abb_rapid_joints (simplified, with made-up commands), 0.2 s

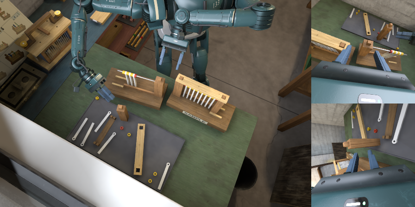R joints 71 111 -88 99 -23 47 -15, 382 -500 993, 68 52 -53, -18 -58 -79, 28. L joints 118 -11 -90 109 -115 78 -81, 327 -202 1101, 63 -40 -66, -52 -86 2, 68. Torso joints 384. Base. Camera 825 -390 1907, -37 10 -92, 22 98 1
T_ROB_R: MoveAbsJ [70.5,110.5,-88.1,98.7,-23.4,47.1,-15.0], v10, fine, tool0;
T_ROB_R: g_MoveTo 28.2;
T_ROB_L: MoveAbsJ [117.9,-11.2,-89.5,109.3,-115.1,77.9,-81.4], v10, fine, tool0;
T_ROB_L: g_MoveTo 67.5;
Set_torso [384.1];
Set_base [0.0,0.0,0.0];

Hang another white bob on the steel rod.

T_ROB_R: MoveAbsJ [61.3,103.1,-74.8,93.6,-38.9,48.0,3.0], v300, fine, tool0;
T_ROB_L: MoveAbsJ [117.9,-11.2,-89.5,109.2,-115.1,77.9,-81.4], v10, fine, tool0;
Set_base [0.0,0.1,0.0];
